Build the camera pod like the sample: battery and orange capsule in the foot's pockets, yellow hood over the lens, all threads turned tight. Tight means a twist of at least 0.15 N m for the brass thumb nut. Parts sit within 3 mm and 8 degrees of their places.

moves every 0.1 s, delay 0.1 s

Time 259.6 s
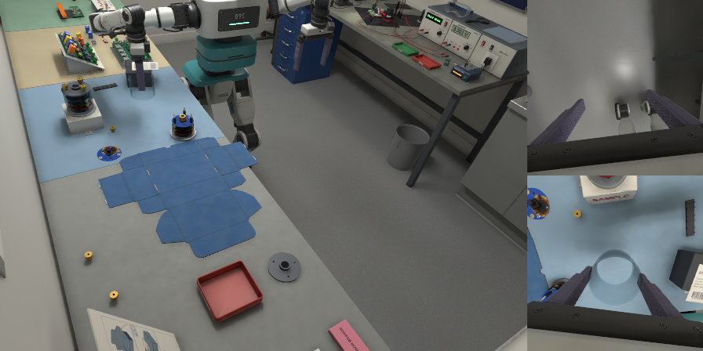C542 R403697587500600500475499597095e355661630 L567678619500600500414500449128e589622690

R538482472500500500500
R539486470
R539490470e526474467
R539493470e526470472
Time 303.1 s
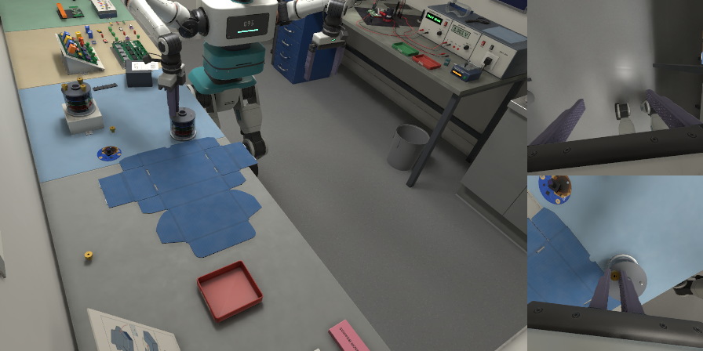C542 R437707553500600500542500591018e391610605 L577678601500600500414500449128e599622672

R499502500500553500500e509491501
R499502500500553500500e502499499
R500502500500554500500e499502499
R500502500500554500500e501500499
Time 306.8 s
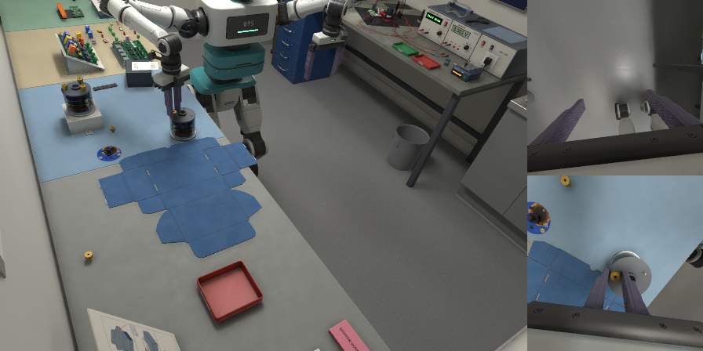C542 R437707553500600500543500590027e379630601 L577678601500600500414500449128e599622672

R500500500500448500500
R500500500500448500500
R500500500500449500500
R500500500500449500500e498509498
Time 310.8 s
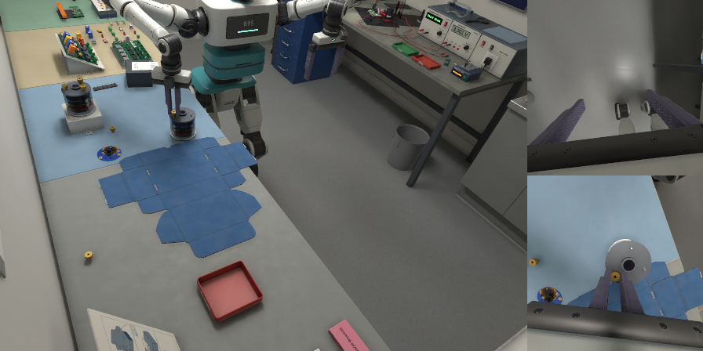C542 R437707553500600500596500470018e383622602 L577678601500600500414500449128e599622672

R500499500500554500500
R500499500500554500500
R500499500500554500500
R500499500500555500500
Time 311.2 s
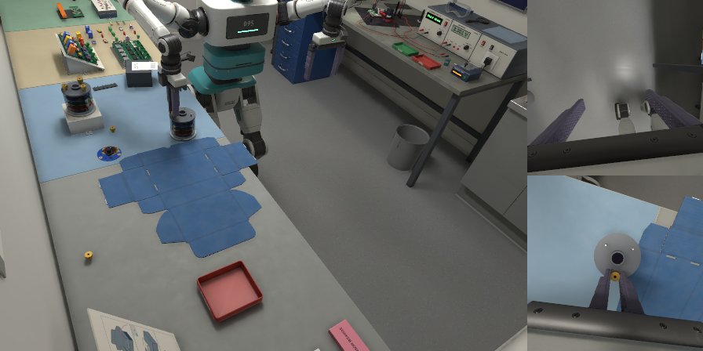C542 R437707553500600500543500410018e388614604 L577678601500600500414500449128e599622672

R500499500500555500500
R500499500500551500510
R500499500500533500509
R500499500500513500500
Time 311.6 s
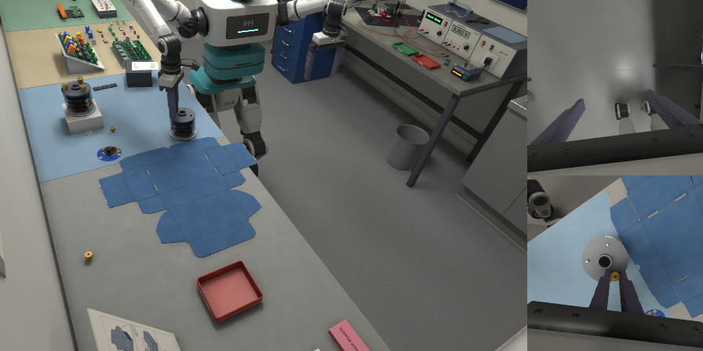C542 R437707553500600500475500403018e394607606 L577678601500600500414500449128e599622672

R500499500500503500500
hold
hold
hold
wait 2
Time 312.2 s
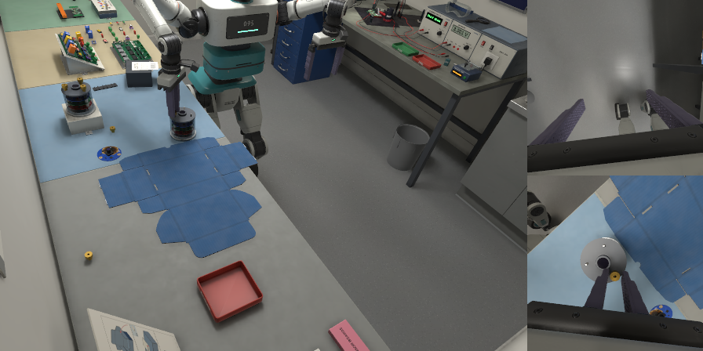C542 R437707553500600500472500404027e395606606 L577678601500600500414500449128e599622672

R500500500500477500500
R500500500500454501500
R500501499500446500500e482522495
R500501500500446500500
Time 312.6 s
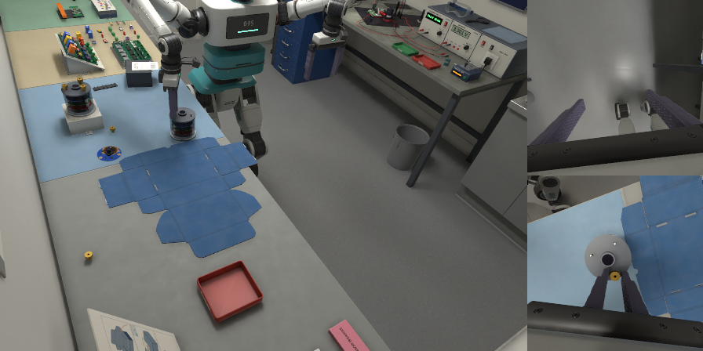C542 R437707553500600500527500404027e389612604 L577678601500600500414500449128e599622672

R500500500500446500500
R500499500500445500500
R500500500500445500500
R500501500500445500500
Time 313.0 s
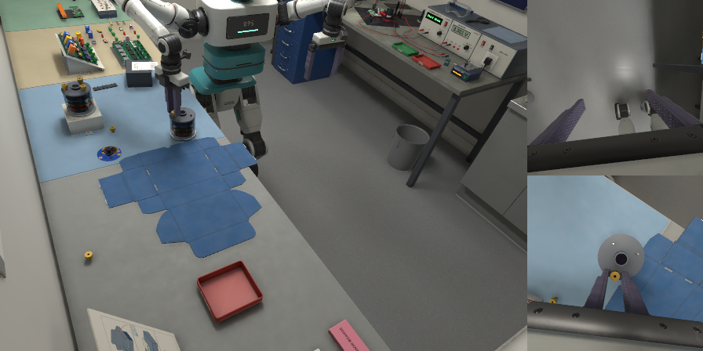C542 R437707553500600500589500455027e384620603 L577678601500600500414500449128e599622672

R500501500500446500500
R500500500500446500500
R500500500500445500500
R500500500500445500500
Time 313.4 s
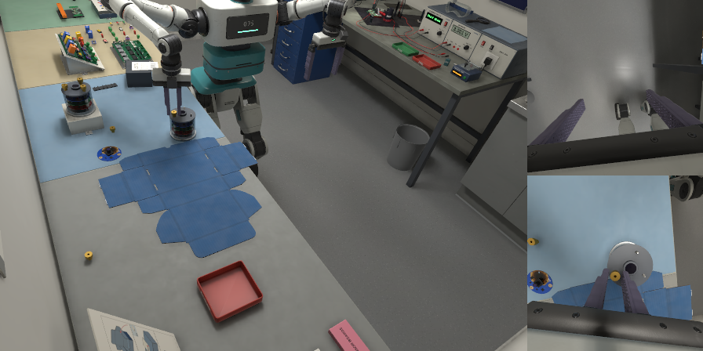C542 R437707553500600500593500536027e381627601 L577678601500600500414500449128e599622672

R500500500500446500500
R500500500500446500500
R500500500500445500500
R500500500500445500500
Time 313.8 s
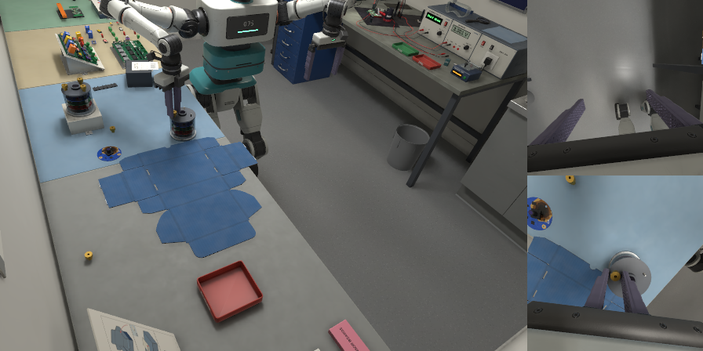C542 R437707553500600500536500593027e379631600 L577678601500600500414500449128e599622672

R500500501500445500500
R500500500500446500500
R500500500500446500500
R500500500500445500500
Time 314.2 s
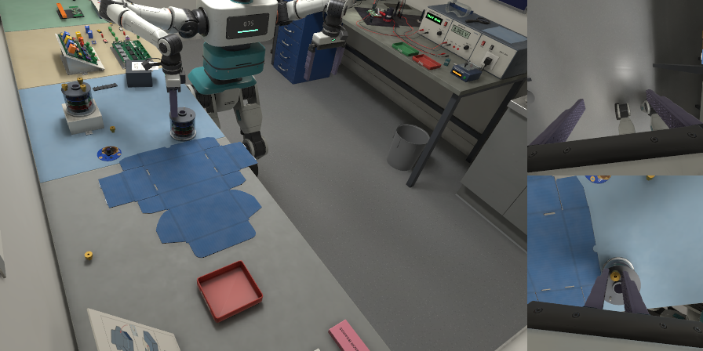C542 R437707553500600500456500590027e378634600 L577678601500600500414500449128e599622672

R500500500500445500500
R500500500500446500500e498509498
R500500500500446500500
R500501500500445500500
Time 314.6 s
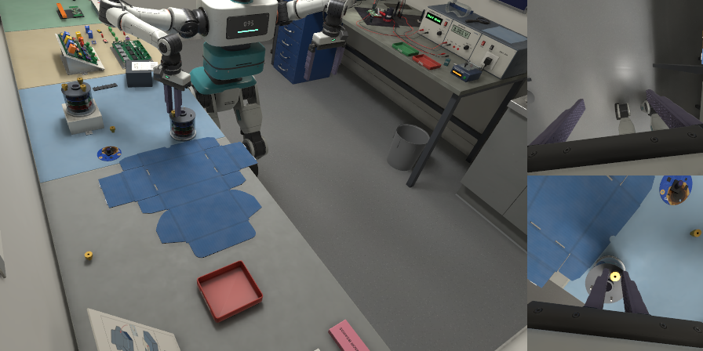C542 R437707553500600500404500528027e377638599 L577678601500600500414500450128e599622672

R500501500500445501500
R500500500500449501486
R500499500500467500500
R500500500500486500500
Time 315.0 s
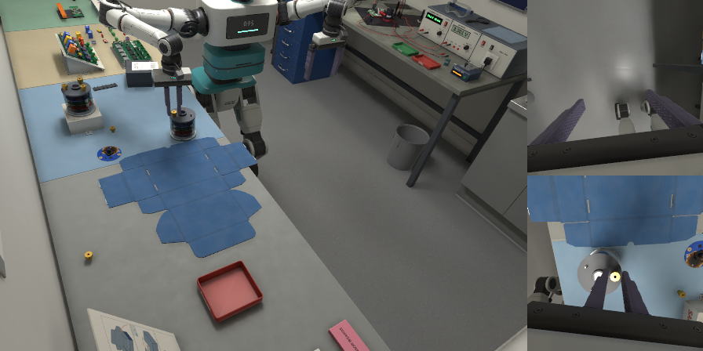C542 R437707553500600500409500459027e377639599 L577678601500600500414500449128e599622672

R500500500500496500500
hold
hold
R500500500500500500493
hold
R500500500500500500504
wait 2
R500500500500524500500
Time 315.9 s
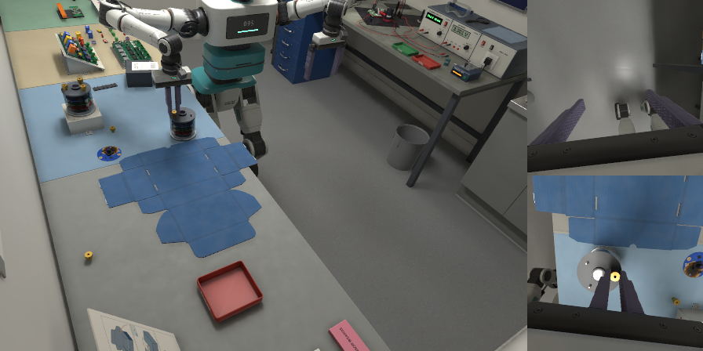C542 R437707553500600500410500456018e377639599 L577678601500600500414500449128e599622672

R500500500500547500500
R500500500500554500500e500499500
R500500500500554500500
R500500500500554500500
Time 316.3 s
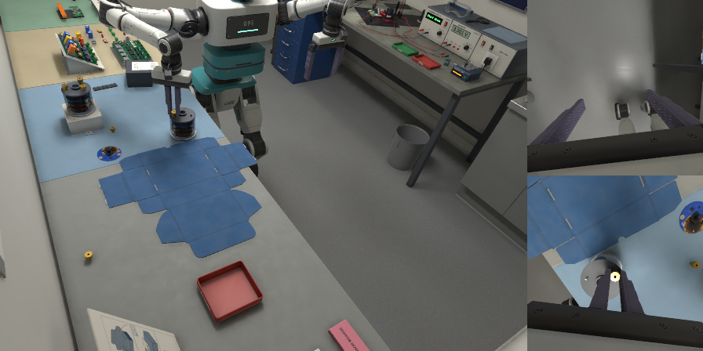C542 R437707553500600500405500530018e378637599 L576678601500600500414500450128e599622672

R500500500500555500500
R500500500500555500500
R500500500500555500500
R500500500500555500500
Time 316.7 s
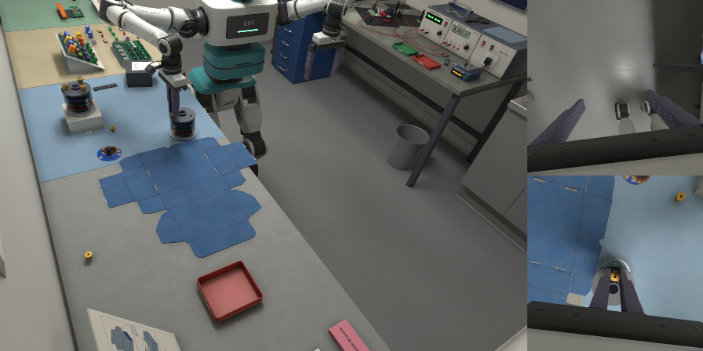C542 R437707553500600500458500591018e378634600 L577678601500600500414500449128e599622672

R500500500500554500500e501496501
R500500500500554500500
R500500500500555500500
R500500500500555500500
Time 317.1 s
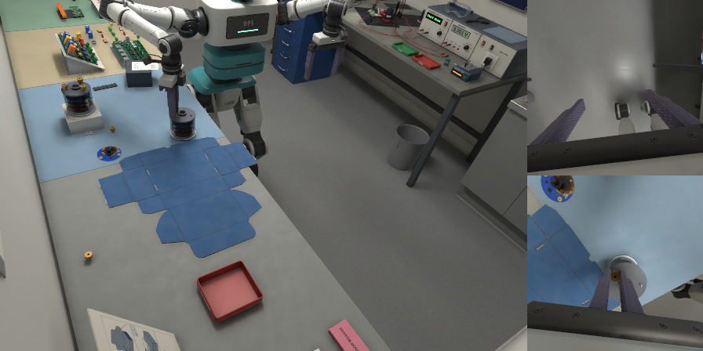C542 R437707553500600500539500592018e379631600 L577678601500600500414500449128e599622672

R500500500500555500500
R500500500500555500500
R500500500500554500500
R500500500500554500500
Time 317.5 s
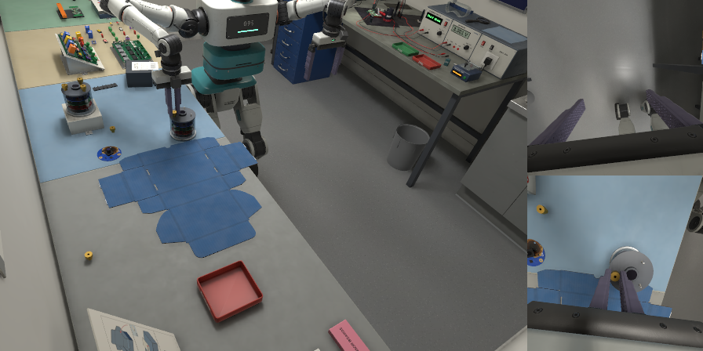C542 R437707553500600500594500533018e381626601 L577678601500600500414500449128e599622672

R500500500500555500500e505490502
R500500499500555500500
R500499499500555500500
R500499500500555500500
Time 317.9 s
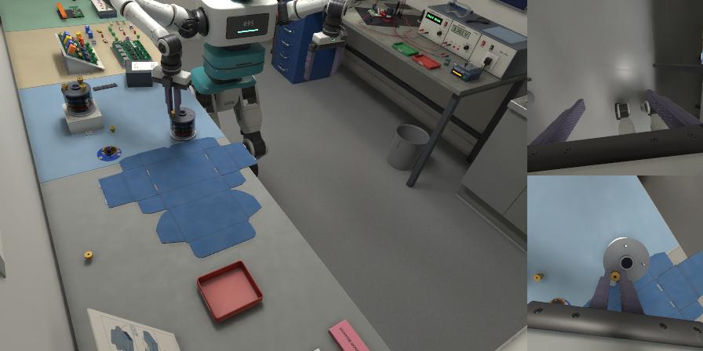C542 R437707553500600500588500452018e384621603 L577678601500600500414500449128e599622672

R500499500500554500500
R500499500500554500500
R500499500500555501500
R500499500500555501500
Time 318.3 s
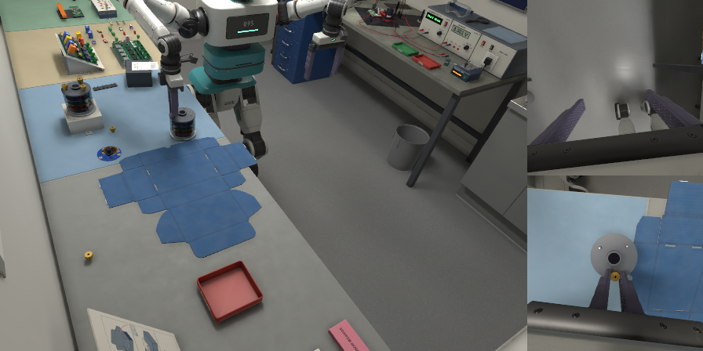C542 R437707553500600500523500403018e389613604 L577678601500600500414500449128e599622672

R500499500500551500510
R500499500500533500509e509491502
R500499500500514500500
hold
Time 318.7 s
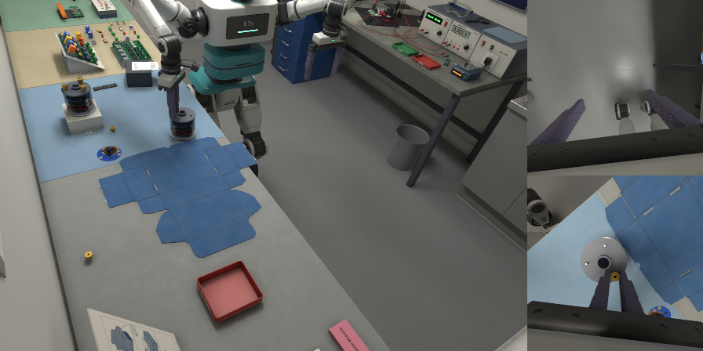C542 R437707553501600500472500404019e393608606 L577678601500600500414500449128e599622672

hold
hold
hold
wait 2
R500501500500478500500
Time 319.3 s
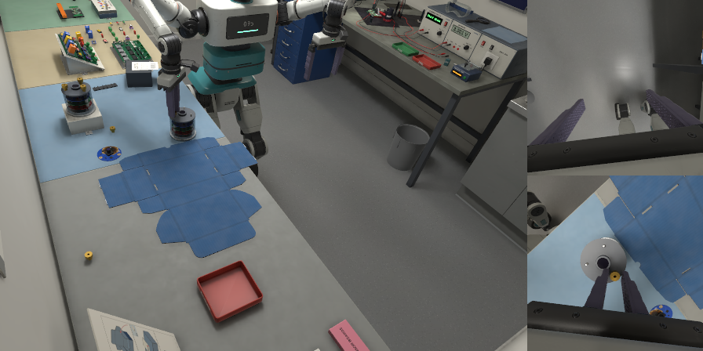C542 R437707553500600500472500404027e393608606 L577678601500600500414500449128e599622672

R500500500500457500500
R500500500500450500500
R500500500500449501500
R500500500500449501500
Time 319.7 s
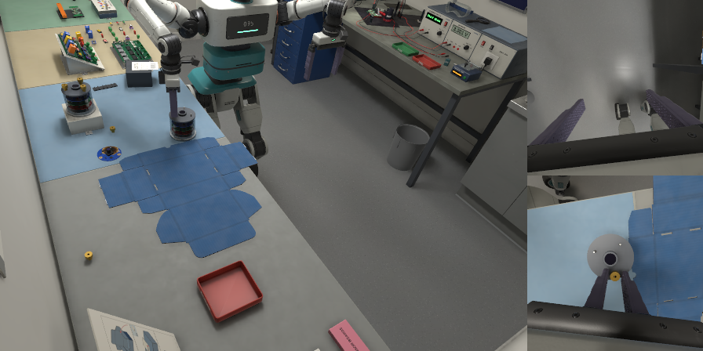C542 R437707553500600500542500409027e388615604 L577678601500600500414500449128e599622672

R499500500500449500500
R499500500500449500500
R500500500500450500500
R501501500500450500500
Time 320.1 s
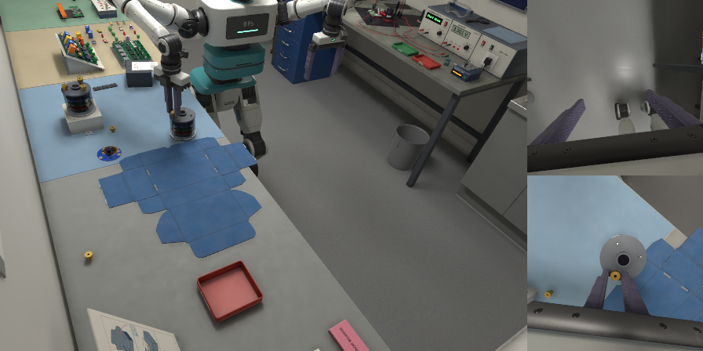C542 R437707553500600500593500464027e383622602 L577678601500600500414500449128e599622672

R500500500500449500500
R500500500500449500500
R500500500500449500500
R500500500500449500500
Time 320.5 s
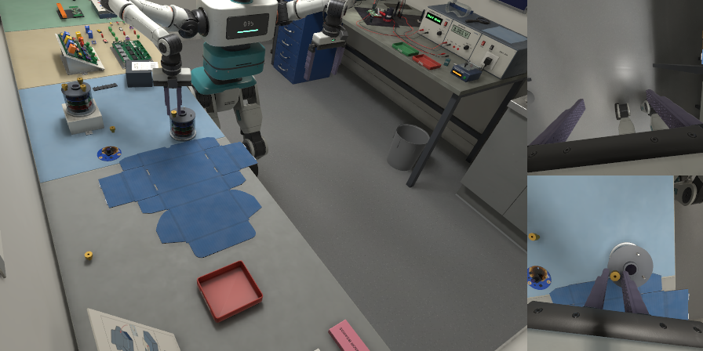C542 R437707553500600500592500540027e381627601 L577678601500600500414500449128e599622672

R500500500500449500500
R500500500500449500500
R500500500500449500500
R500501500500450500500
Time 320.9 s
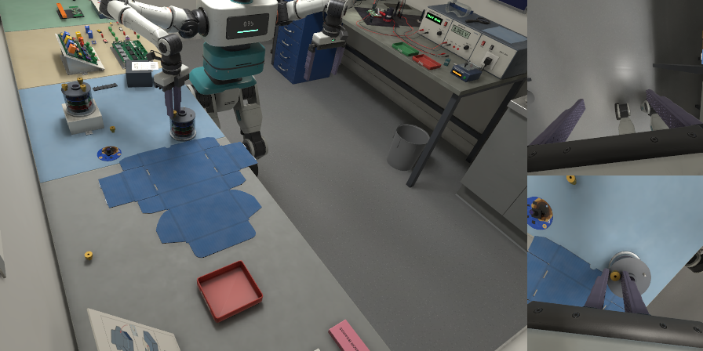C542 R437707553500600500537500593027e379632600 L577678601500600500414500449128e599622672

R500500500500450500500
R500500500500449500500
R500500500500449500500e498508498
R500500500501449501500
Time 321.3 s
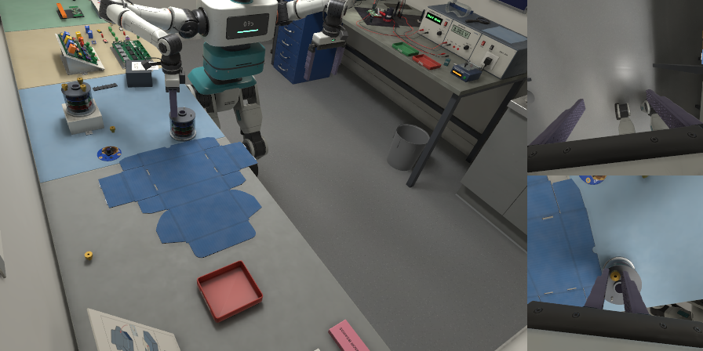C542 R437707553500600500462500593027e378635600 L577678601500600500414500450128e599622672

R500500500500449500500
R500500500500449500500
R500500500500449500500
R500500500500449500500
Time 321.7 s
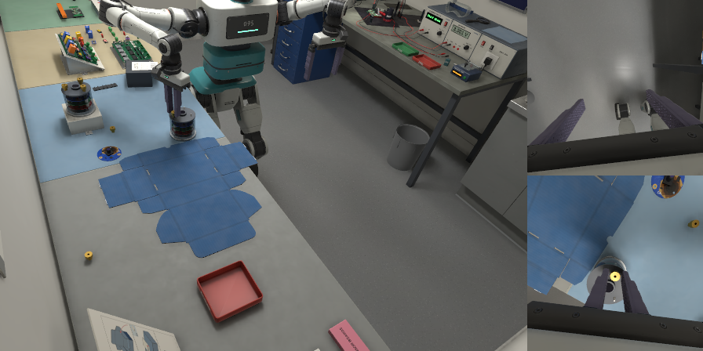C542 R437707553500600500408500539027e378637599 L577678601500600500414500449128e599622672

R500500500500449500500e499508498
R500500500500449500500
R500500500500453500486
R500500500500469500500
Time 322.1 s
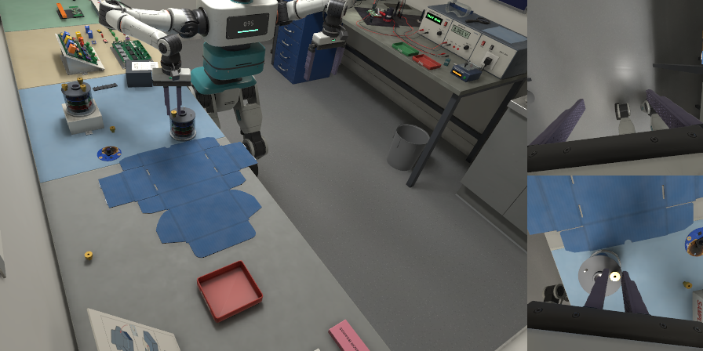C542 R437707553500600500406500465027e377639599 L577678601500600500414500449128e599622672

R500500500500487500500
R500500500
hold
hold
R500500500500500500493
hold
R500500500500500500504
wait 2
R500500500500521500500
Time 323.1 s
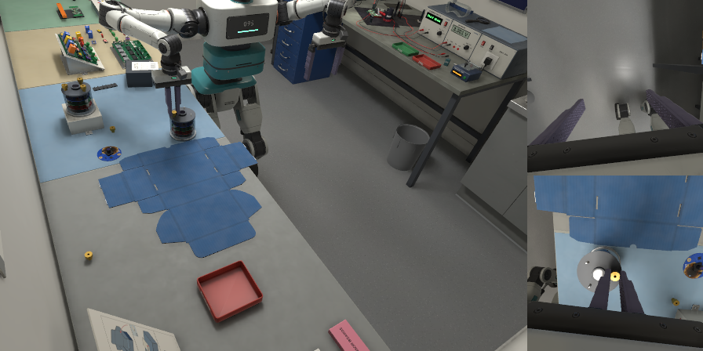C542 R437707553500600500411500455018e377639599 L577678601500600500414500449128e599622672

R500500500500543500500
R500500500500550501500
R500500500500551500500
R500500500500551500500e500499500
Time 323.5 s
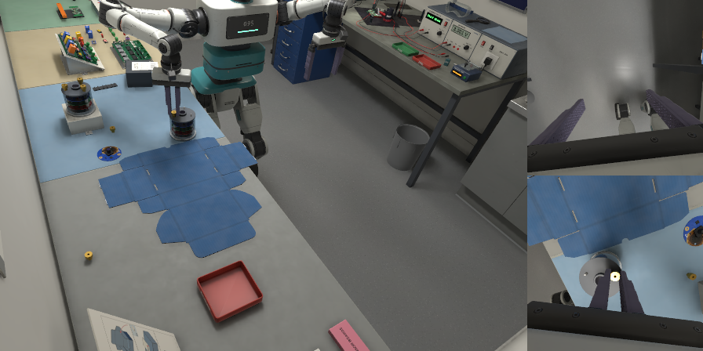C542 R437707553500600500401500514018e378637599 L577678601500600500414500449128e599622672

R500500500500551500500
R500500500500551500500
R500500500500551500500
R500500500500551500500
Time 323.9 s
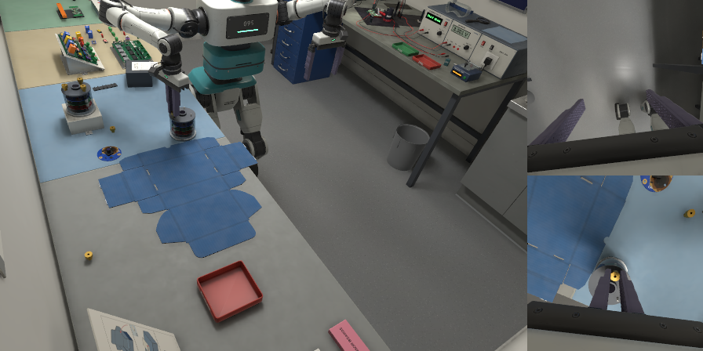C542 R437707553500600500439500579018e378636599 L577678601500600500414500449128e599622672

R500500500500551500500
R500500500500551500500
R500500500500551500500e501496501
R500500500500551500500
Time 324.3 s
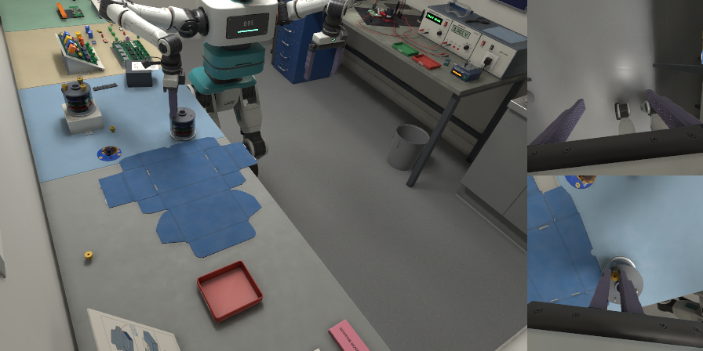C542 R437707553500600500512500599018e379633600 L577678601500600500414500449128e599622672

R500500500500551500500
R500500500500551500500
R500500500500551500500
R500500500500550500500
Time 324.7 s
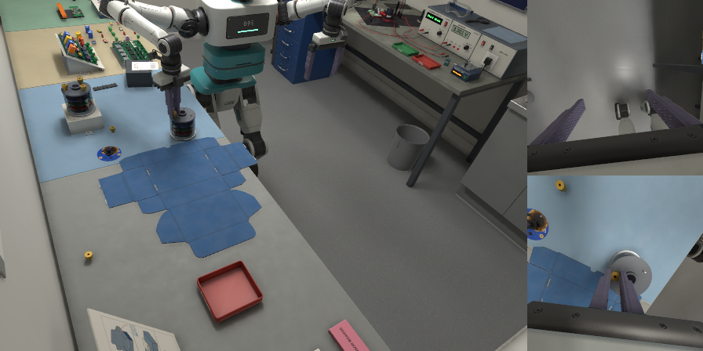C542 R437707553500600500578500562018e380629601 L577678601500600500414500449128e599622672

R500500500500550500500
R500500500500551500500
R500500500500551500500
R500500500500551500500e506489502
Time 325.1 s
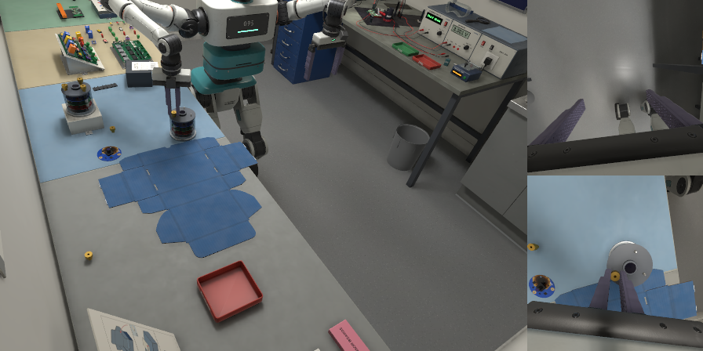C542 R437707553500600500599500490018e382623602 L577678601500600500414500449128e599622672

R500500500500551500500
R500500500500551500500
R500500500500551500500
R500500500500551500500
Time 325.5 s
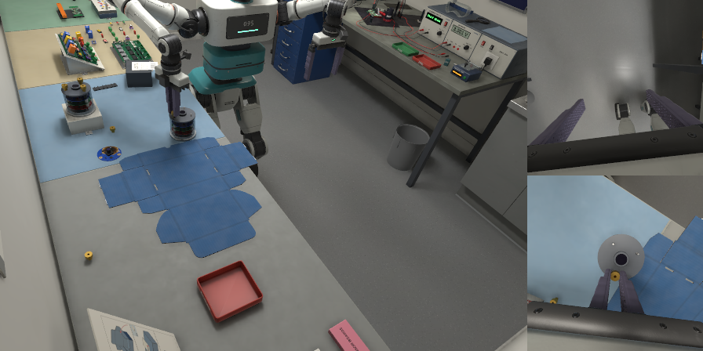C542 R437707553500600500564500423018e386617603 L577678601500600500414500449128e599622672

R500500500500551500500
R500500500500550500500
R500500500500547500510e513485502
R500499500500531500509
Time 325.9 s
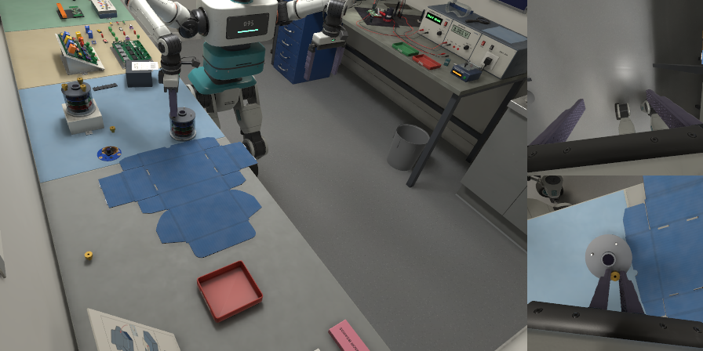C542 R437707553501600500493500400018e391610605 L577678601500600500414500449128e599622672

R500499500500513500500
hold
hold
R500500500500500500500
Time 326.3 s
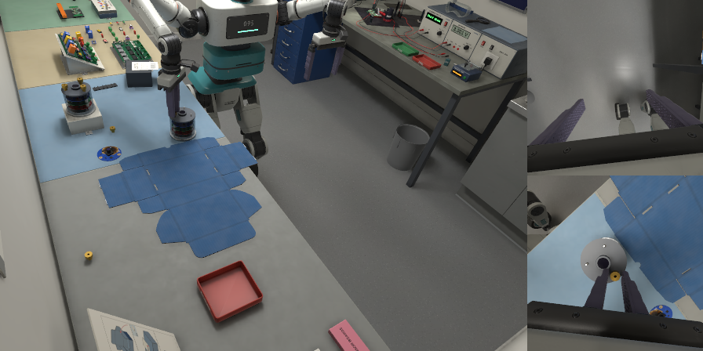C542 R437707553501600500472500404027e392609605 L577678601500600500414500449128e599622672

hold
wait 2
R500500500500478501500
R500500500500457501500
R500501500500450500500
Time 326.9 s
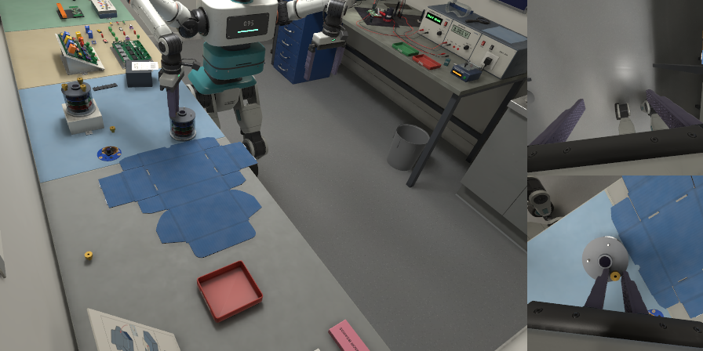C542 R437707553500600500504500400027e390612605 L577678601500600500414500449128e599622672

R500500499500449500500
R500500500500449500500
R500500500500449500500
R500500500500449500500
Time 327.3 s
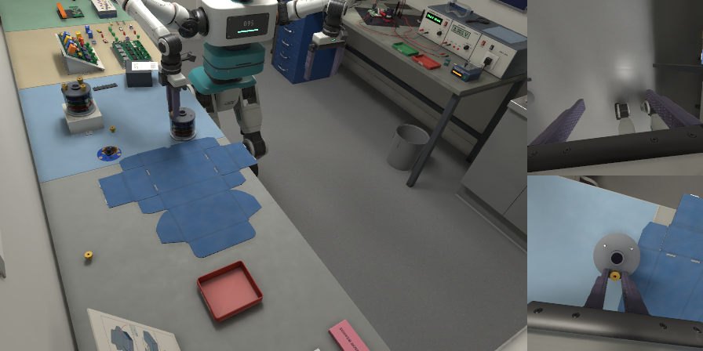C542 R437707553500600500573500432027e384619603 L577678601500600500414500449128e599622672

R500500500500449500500
R500500500500449500500
R500500500500449500500e493516497
R500500500500449500500
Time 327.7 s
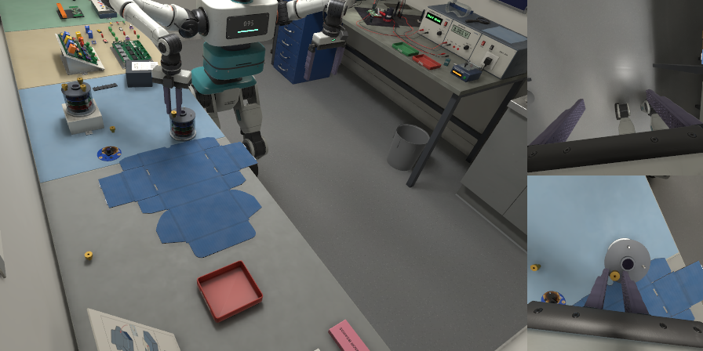C542 R437707553500600500600500503027e381626602 L577678601500600500414500449128e599622672

R500500500500449500500
R500500500500449500500
R500500500500449500500
R500500500500449500500
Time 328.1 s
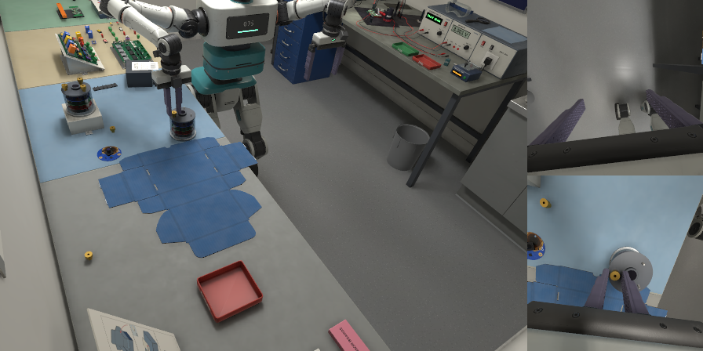C542 R437707553500600500569500572027e379631601 L577678601500600500414500449128e599622672

R500500500500449500500
R500500500500449500500
R500500500500449500500
R500500500500450500500
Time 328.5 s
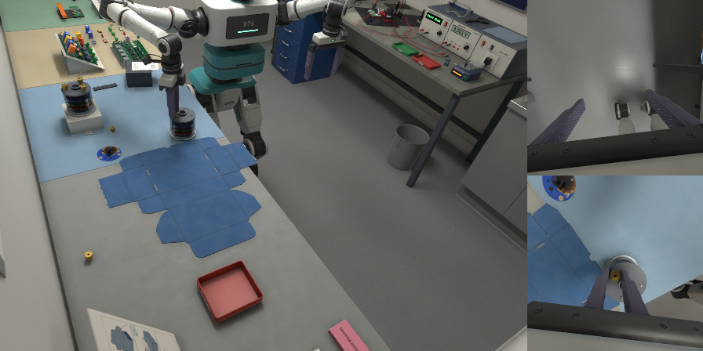C542 R437707553500600500498500600027e379634600 L577678601500600500414500449128e599622672

R500500501500450500500
R500500500500449500500
R500500500500449500500
R500500500500449500500e498508498
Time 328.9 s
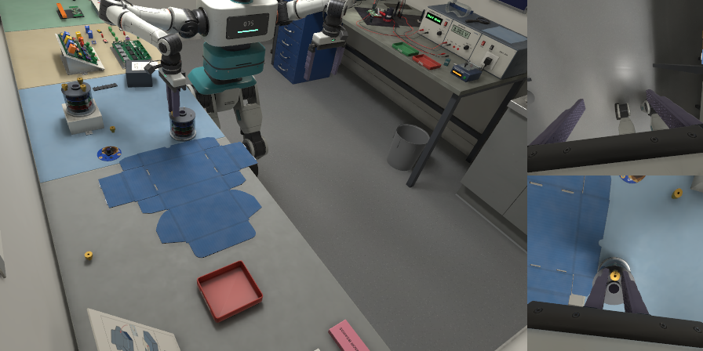C542 R437707553500600500429500570027e378636599 L577678601500600500414500449128e599622672

R500500500500449500500
R500500500500449500500
R500500500500449500500
R500500500500449500500
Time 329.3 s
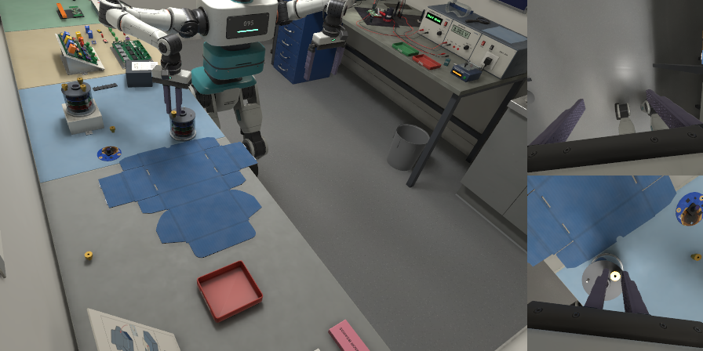C542 R437707553500600500400500500027e377638599 L577678601500600500414500449128e599622672

R500500500500452500473
R500500500499469500500
R500500500499487500500
R500500500500496500500
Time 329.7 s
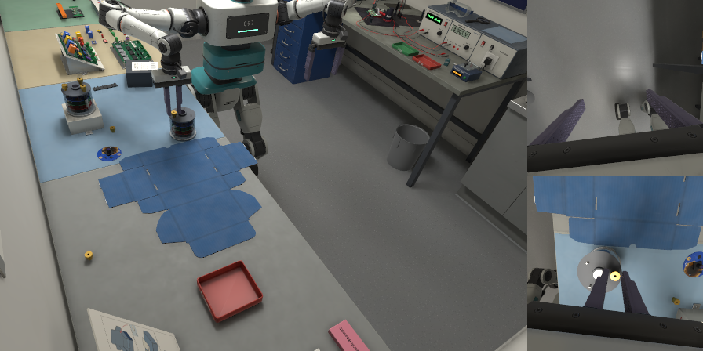C542 R437707553500600499411500454020e377639599 L577678601500600500414500449128e599622672

hold
R500500500
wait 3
R500500500500523500500
R500500500500545500500e501498500
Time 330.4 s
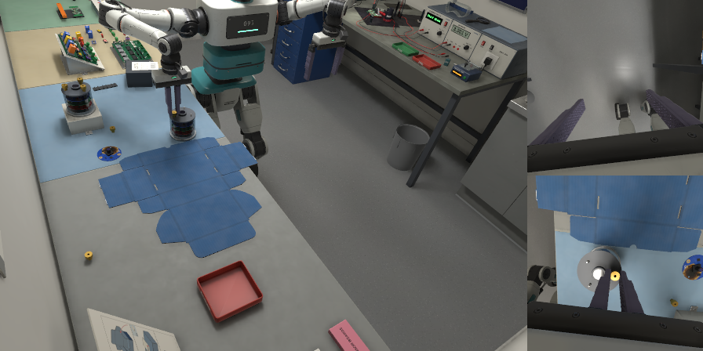C542 R437707553500600500406500466017e377639599 L577678601500600500414500449128e599622672

R500500500500552500500
R500500500500553500500
R500500500500553500500
R500500500500553500500e501497500
